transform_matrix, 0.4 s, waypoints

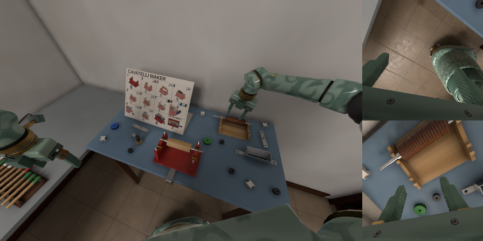R 534 -380 134, 6 5 -100, -76 -65 -7, 58. L 381 352 193, 0 -1 -100, -19 -98 1, 110. Base. Camera 146 -15 587, 66 -13 -74, -19 -98 0
right matrix: 0.647 -0.760 0.058 0.534 -0.763 -0.645 0.045 -0.380 0.003 -0.074 -0.997 0.134; gripper: 0.058
left matrix: 0.982 -0.190 0.005 0.381 -0.190 -0.982 -0.009 0.352 0.006 0.008 -1.000 0.193; gripper: 0.110
base: 0.000 0.000 0.000

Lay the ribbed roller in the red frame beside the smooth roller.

right matrix: -0.031 -0.999 0.042 0.550 -0.999 0.031 0.007 -0.423 -0.008 -0.042 -0.999 0.123
left matrix: 0.982 -0.190 0.004 0.381 -0.190 -0.982 -0.009 0.352 0.006 0.008 -1.000 0.193
